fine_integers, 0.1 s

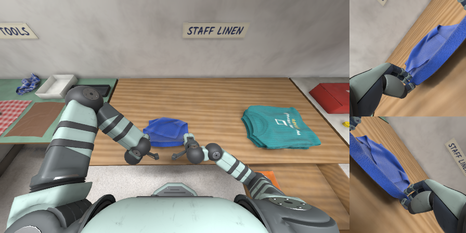R 387 -64 883, 11 0 -99, 99 3 11, 0, tips 17 38 102, 22 50 105, 3 48 104, -10 44 102. L 384 152 879, 11 0 -99, -99 -3 -11, 2, tips 14 -36 102, 19 -51 105, 4 -50 105, -11 -46 103. Base. Head 0 55. Camera 126 0 1518, 57 0 -82, 0 -100 0
38661,-6374,88311,21286,22041,1207,0,1665,3756,10159,2155,4950,10495,278,4765,10399,-1014,4437,10205,38428,15243,87911,-21971,21343,-1134,236,1429,-3588,10203,1887,-5131,10533,352,-5037,10479,-1099,-4592,10260,0,0,0,2,9599

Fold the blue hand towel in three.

40273,-6400,91266,20977,21707,1823,0,1640,5696,9115,1716,3334,9788,331,4218,10141,-1015,4465,10206,40002,15295,90821,-21646,21035,-1787,0,1615,-5602,9174,1640,-3485,9888,382,-4261,10125,-1093,-4543,10243,-2,-4,2,1,9573
